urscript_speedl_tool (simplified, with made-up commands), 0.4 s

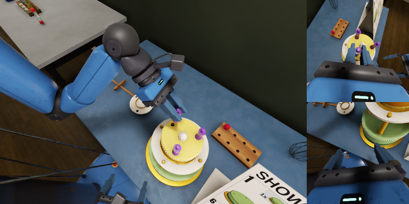R -89 515 16, 14 71 69, 98 0 -20, 94. L 60 356 178, 59 71 -39, -55 0 -83, 19. Base. Camera 669, -2 86 52, 100 2 0

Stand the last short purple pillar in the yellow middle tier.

right: speedl(in_tool([0.000, 0.000, 0.000, 0.00, 0.00, 0.00]), a=5)
right: rq_move(0)
left: speedl(in_tool([-0.053, 0.007, 0.043, 0.00, 0.01, -0.01]), a=5)
left: rq_move(255)
set_base([0.000, 0.000, 0.000])
